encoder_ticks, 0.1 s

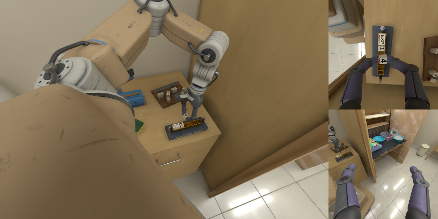R joints 104 135 -44 142 -52 50 -160, 221 -381 444, 76 48 -44, 53 -85 0, 126, tips 0 -74 146, 0 74 147. L joints 107 41 -119 107 -75 14 53, 334 319 118, -16 3 -99, 17 99 0, 14, tips 0 15 145, 0 -16 146. Torso joints 525. Base. Head 58 50. Camera 58 64 590, 34 55 -76, 85 -53 0
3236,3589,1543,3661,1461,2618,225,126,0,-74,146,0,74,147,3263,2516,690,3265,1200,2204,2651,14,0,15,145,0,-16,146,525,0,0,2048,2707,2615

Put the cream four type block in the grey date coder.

3237,3590,1542,3661,1461,2619,224,126,0,-74,146,0,74,147,3240,2488,685,3260,1212,2183,2612,0,0,0,139,0,6,136,525,0,0,2048,2706,2615
